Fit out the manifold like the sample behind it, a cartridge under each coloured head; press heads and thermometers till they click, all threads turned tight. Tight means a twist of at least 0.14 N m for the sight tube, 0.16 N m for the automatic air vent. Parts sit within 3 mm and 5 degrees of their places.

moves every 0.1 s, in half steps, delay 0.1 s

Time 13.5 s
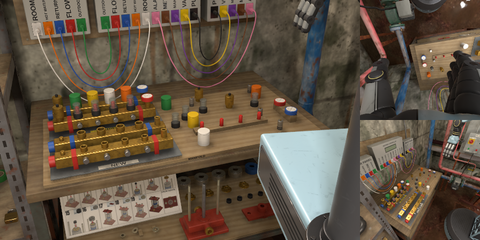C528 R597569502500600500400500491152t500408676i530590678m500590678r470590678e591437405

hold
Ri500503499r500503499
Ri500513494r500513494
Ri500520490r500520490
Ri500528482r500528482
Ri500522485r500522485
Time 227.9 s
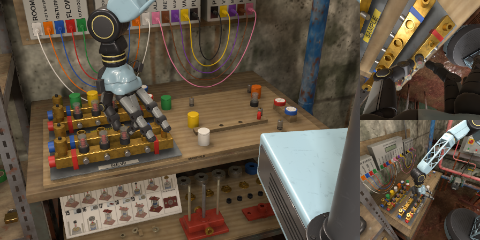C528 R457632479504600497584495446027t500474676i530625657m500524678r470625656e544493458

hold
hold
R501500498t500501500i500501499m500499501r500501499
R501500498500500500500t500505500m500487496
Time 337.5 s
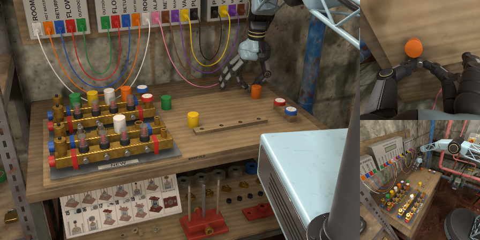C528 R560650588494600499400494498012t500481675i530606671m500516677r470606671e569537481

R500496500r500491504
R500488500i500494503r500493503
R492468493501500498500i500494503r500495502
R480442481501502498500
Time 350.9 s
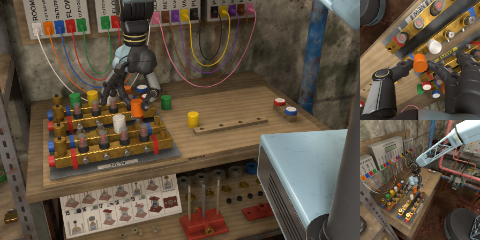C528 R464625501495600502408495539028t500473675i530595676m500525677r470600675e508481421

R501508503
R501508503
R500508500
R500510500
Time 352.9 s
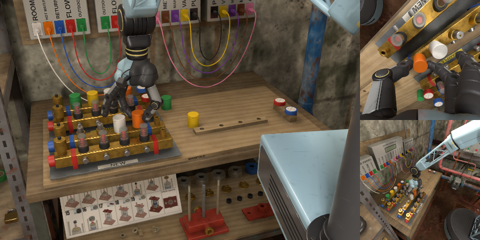C528 R464634502494600502408494539028t500474675i530595676m500525677r470600675e507486425

R500522500
R500526500
R501526498
hold
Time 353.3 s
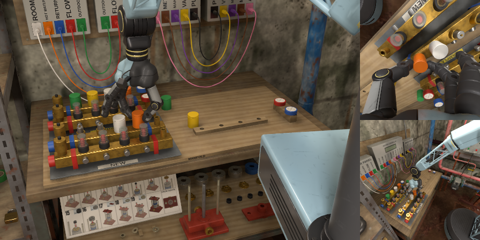C528 R465635502494600503408494539027t500474674i530595676m500525677r470600675e507487425

hold
R498526499
hold
R501528498
hold
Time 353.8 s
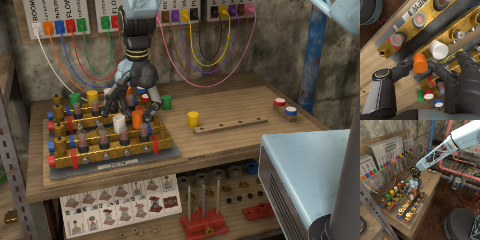C528 R465635502494600503408494539027t500474674i530595676m500525677r470600675e507487426

R500524500
hold
R500522500
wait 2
R500512500
R500502500e495502496
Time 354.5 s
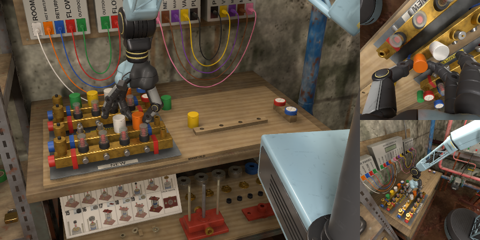C528 R464636502494600503408494539027t500474674i530595676m500525677r470600675e507487426

R500498500
R500494500
hold
hold
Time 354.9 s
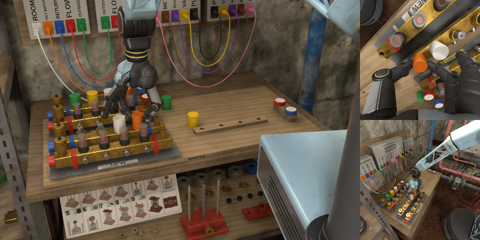C528 R464636502494600502408494539028t500473675i530595676m500524677r470600675e506487425

R502498501t500526490m500461482
R502500501t500509497m500486495
Rt500499500m500499500
Rm500500499
Rt500499500m500500499
R500498500
R501488498t500498500m500502500
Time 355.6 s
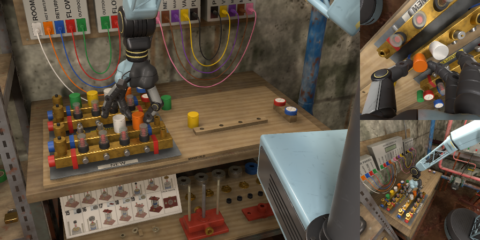C528 R464636502494600502408494539033t500471675i530595676m500527677r470600675e507487425

R504478500t500493500i500510495m500507501r500508495
R520464504t500487500i500519489m500513501r500514491
R539456511500498500500t500486500i500520488m500515500r500515490
R570468519i500518487m500511500r500515489
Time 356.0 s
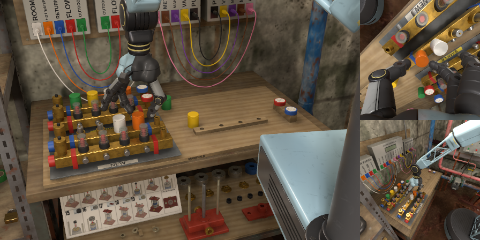C528 R467630502494600502408494539049t500463675i530607670m500536678r470609669e508484424

R598486524t500494501i500511492m500505500r500512490e548470521
R619498530500498500500i500508494r500509493e555474530
R629498532i500505496e561476535
R636500532498498499500r500503498e567480537
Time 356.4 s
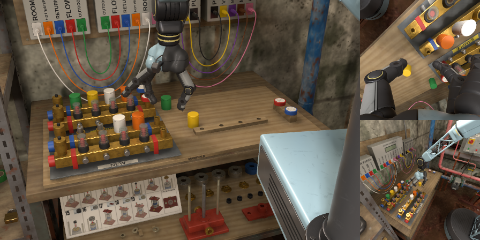C528 R486627507494600503408494538065t500455676i530621659m500543678r470622659e519476428

R635500534498498499500e569482538
R635500534500498500500i500501499e567486537
R633500533500498500500
R633500533501498498500
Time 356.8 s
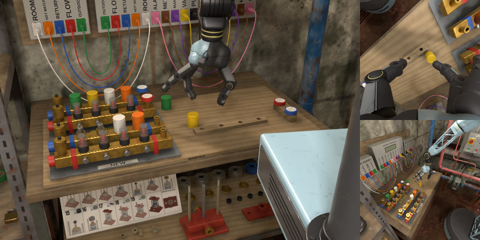C528 R519627516494600502407493536065t500455676i530624657m500543678r470624657e534472436

R633500533501498498500
R633500533500498500500
R633500533498498499500e569504532
R633500533498498499500e564506530
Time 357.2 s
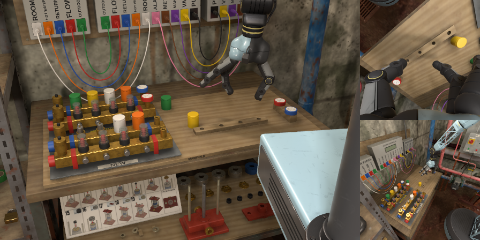C528 R548627523494600502406493534065t500455676i530624657m500543678r470624657e551471444

R631500533501498498500e568508529
R624504530501498498500e566510528
R610514526500498500500e559518530
R578532520
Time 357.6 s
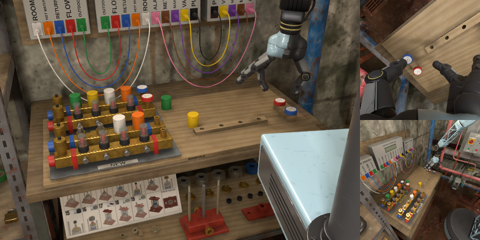C528 R573627529494600502406494532065t500455676i530624657m500543678r470624657e566472451

R551550512
R523546507
R507528503
R500512500
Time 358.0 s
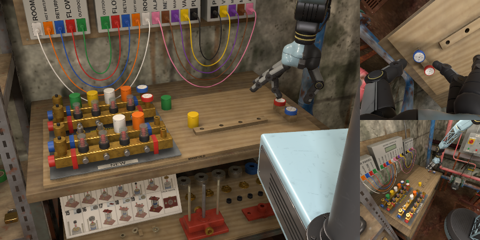C528 R585636533494600501405494532065t500455676i530624657m500543678r470624657e574479458

R501504498
hold
hold
hold
hold
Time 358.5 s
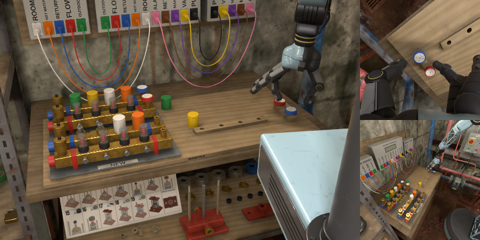C528 R585637533494600502405494532065t500455676i530624657m500543678r470624657e574480458

R500508500t500502500m500498500
R498516499t500505500m500495500
R498528499501498498500t500505500
R499534502t500505500m500495500
R500534500t500506500m500495500
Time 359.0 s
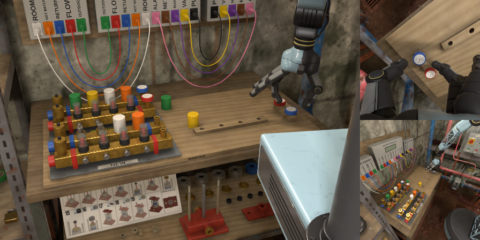C528 R585641533495600502405494532059t500458676i530624657m500540678r470624657e574482460

R500528500t500506500m500495500
R500520500t500506500m500495500
R500510500t500506499m500495500
R500504500t500506499m500495500
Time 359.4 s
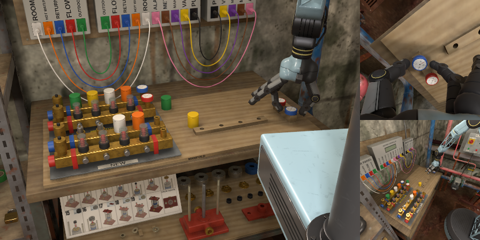C528 R585647533495600502405495531047t500463676i530624657m500534678r470624657e574486463

Rt500506500m500495500
Rt500505500m500495500
Rt500505500m500495500
Rt500506498i500499501m500490497
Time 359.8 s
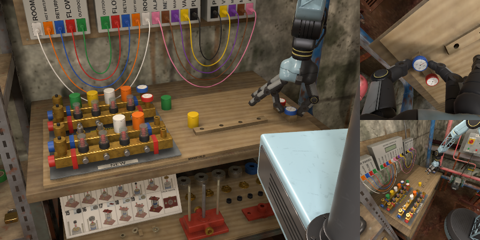C528 R585648533495600502405494531036t500470676i530624657m500529678r470624657e574486463

Rt500519493i500496504m500470488r500497503
Rt500531486i500493506m500454476r500493506
Rt500534484i500492506m500450472r500490508
Rt500534484i500492506m500450472r500492507
Rt500533485i500492506r500492506
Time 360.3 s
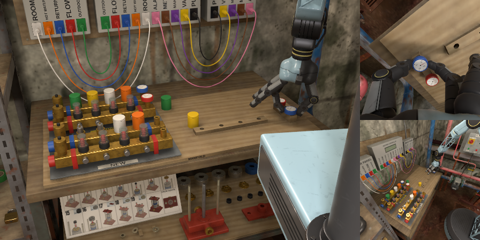C528 R585648533495600502405494531032t500472675i530620661m500527677r470620661e574486463

Ri500492505r500492506
R500492500i500492505r500494504
R496482499i500492505
R484456496i500492505e480474479
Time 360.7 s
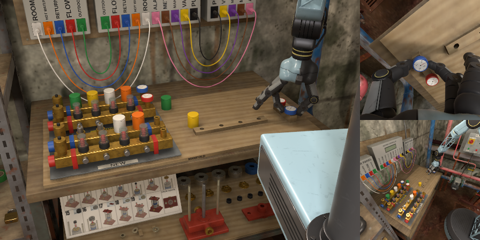C528 R585647533495600502405495531032t500472675i530608669m500527677r470608670e574486463

R465434490i500492505
R429424483i500492504
R407430478
R390454474
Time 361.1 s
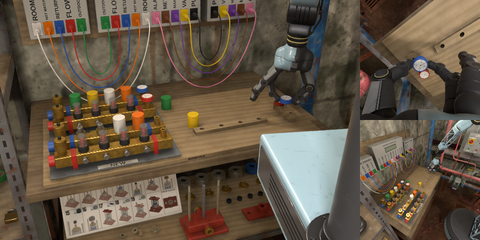C528 R577635531495600503405494531032t500472675i530599674m500527677r470604673e569477455

R378476471i500497501e427482462
R373492469e423494467
R371498468e426498471
R373500469e430502470
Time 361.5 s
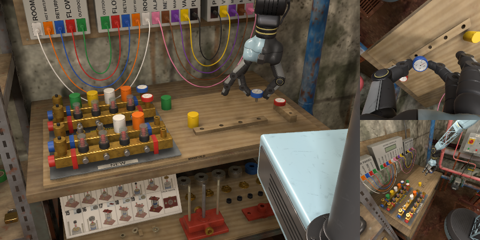C528 R551628525495600502405495531032t500472675i530595676m500527677r470604673e553472446

R373500469e433504469
R373500469499500502500e433508469
R373498469
R373500469
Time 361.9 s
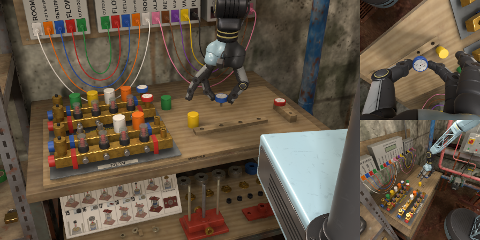C528 R523628518495600502405495531032t500472675i530594676m500527677r470604673e538473439

R373500469
R375500468
R383500471e436520466
R402500476
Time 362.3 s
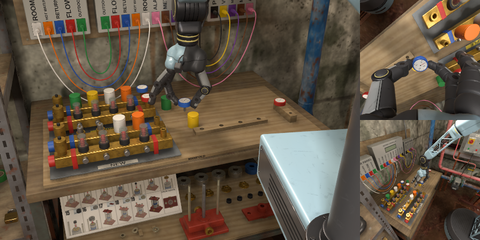C528 R495628510495600502405495531032t500472675i530594676m500527677r470604673e524476432

R426500481
R457498489
R481498494
hold
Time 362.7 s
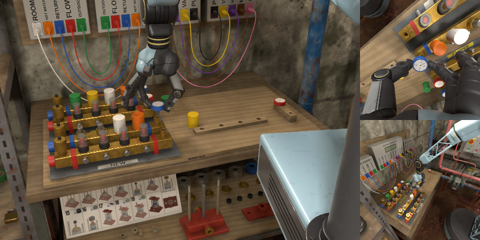C528 R479628506495600502405495531032t500472675i530594676m500527677r470604673e515480427

R500500500
hold
hold
R500500500
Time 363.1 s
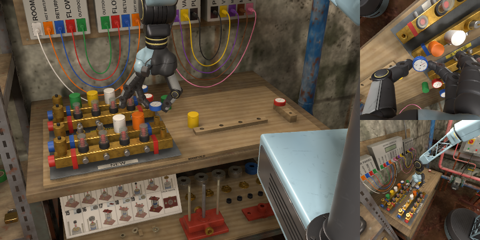C528 R478628506495600502405494531032t500472675i530594676m500527677r470604673e515480427

R499504502
R499508502
R500510500
R500510500
R500510500
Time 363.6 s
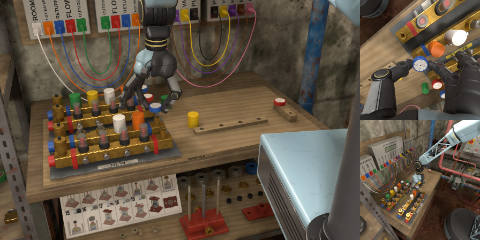C528 R477630506495600502405494531032t500472675i530594676m500527677r470604673e515481428

R500510500
R500510500
R500510500
R498512499
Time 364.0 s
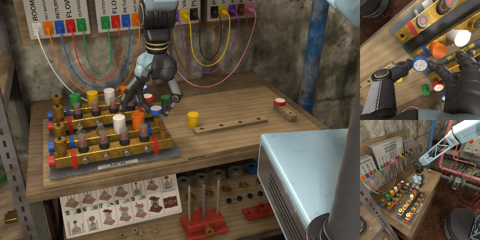C528 R478632506495600502405494531032t500472675i530594676m500527677r470604673e514482429

R498514499
R498514499
R500512500
R498514499
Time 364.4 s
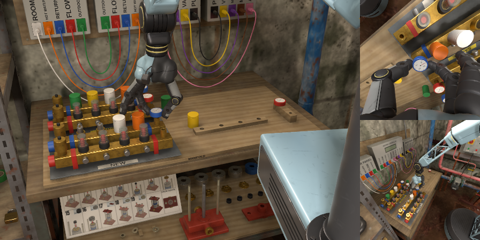C528 R478634506495600502405494531032t500472675i530594676m500527677r470604673e514483430

R498518499
R498522499
R498524499
R498524499
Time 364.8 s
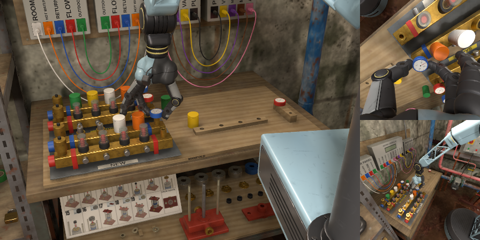C528 R478635506495600502405494531032t500472675i530594676m500527677r470604673e514484430

R498520499
hold
R498520499498500499500
hold
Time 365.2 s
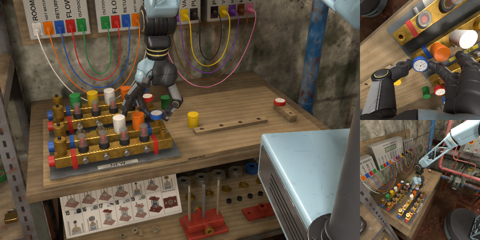C528 R478636506494600502405494531031t500472674i530594676m500527677r470604673e514484431

hold
R498510499
R498500499
R498496499
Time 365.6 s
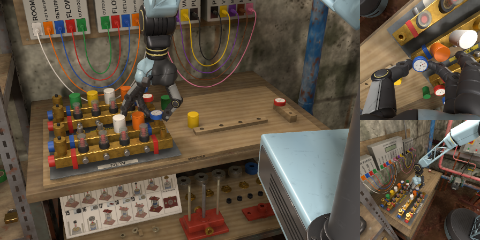C528 R478636506495600501405495531032t500472674i530594676m500527677r470604673e514484431

R498494499
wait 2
R500496500t500518494m500473490r500502499
R500500500t500501500m500499500r500501500
Rt500499500m500500501
Rm500500499
Rt500500499m500500499
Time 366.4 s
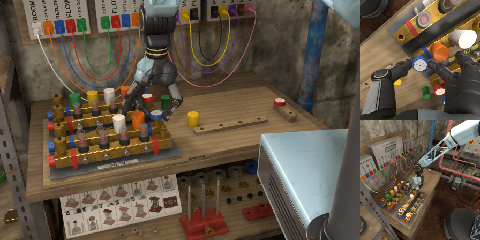C528 R478636506495600501405495531036t500469675i530594676m500529677r470604673e514484431

R500498500t500500499i500502499m500501500r500502499
R500488500t500496500i500506497m500505500r500504497
R500478500500502500500t500490500i500517491m500510500r500509494
R506470502500504500500t500485501i500520488m500512501r500510493e501486486
R517472507500508500500t500488501i500519488m500510501r500511492
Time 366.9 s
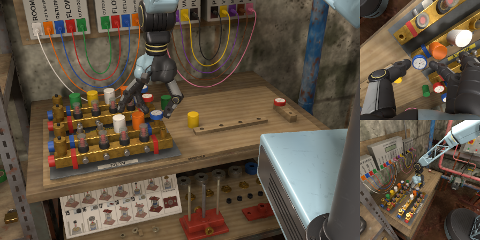C528 R478633506495600501406495532048t500464675i530605671m500535677r470609669e514483430

R541482516500520500500t500493501i500513490
R569494527500536500500t500498500i500510493
R597500538500550500500i500506495r500505496
R615500548500560500500r500505496e523498522
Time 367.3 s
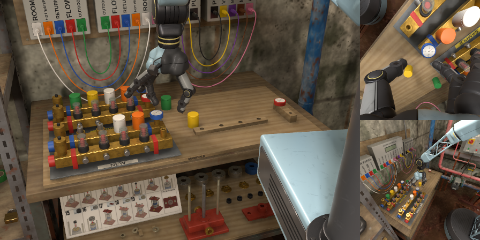C528 R489629511495600503414494551064t500455676i530622659m500543678r470615665e517480429

R624500551500564500500r500505496e524502527
R628500553500566500500r500505496e525506529
R629500553500568500500r500505495e524512531
R629500553500568500500r500505496e524516533
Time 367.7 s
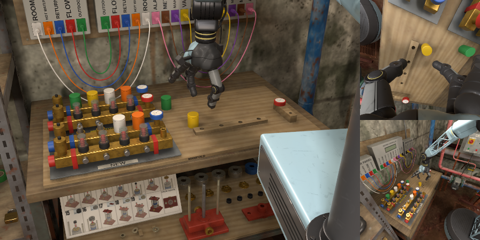C528 R516629522497600504449494586064t500455676i530624657m500543678r470620661e523480435

R626500552500566500500r500505496e525520536
R628500553500566500500e526524538
R628500553500566500500r500503497
R628500553501566498500
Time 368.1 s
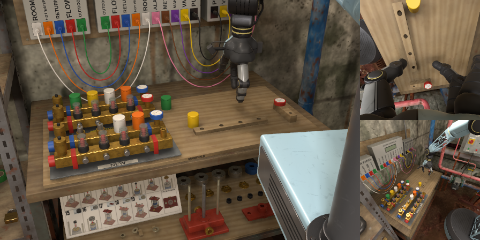C528 R544630534499600505498495600064t500455676i530624657m500543678r470624657e528484443

R626500552501566498500
R620504550500564500500e528544548
R602520542500554500500
R577536533501540498500
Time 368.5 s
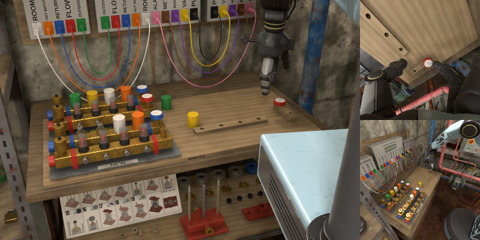C528 R568630544501600504541496591065t500455676i530624657m500543678r470625657e535492453

R548538521501524498500
R524528510503512499500
R507514503
hold
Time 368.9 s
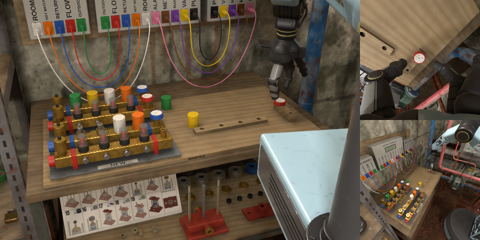C528 R580637550503600504560495580065t500455676i530624657m500543678r470625657e539501461

hold
hold
R501508498t500503500m500496500
R501518498t500505500m500495500
R503528499m500495500
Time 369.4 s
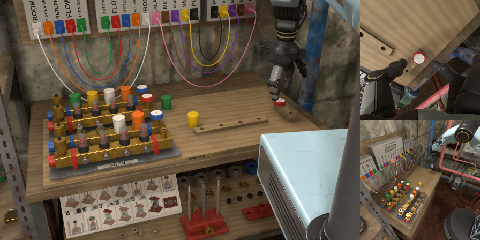C528 R580639549503600505560495580062t500456676i530624657m500541678r470625657e539501461

R501534498t500505500m500494500
R501534498t500505500m500494500
R498528499t500505500m500494500
R500520500t500505500m500494500e494516504
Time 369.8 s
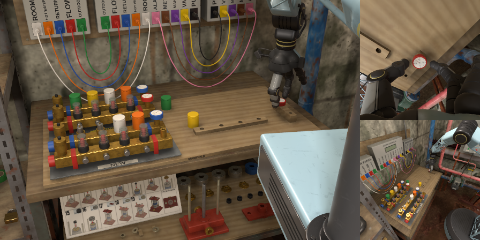C528 R580646549503600504560495580050t500461676i530624657m500535678r470625657e540505463

R500512500t500505500m500494500
R500506500t500505500m500494500
Rt500505500m500494500
Rt500505500m500494500
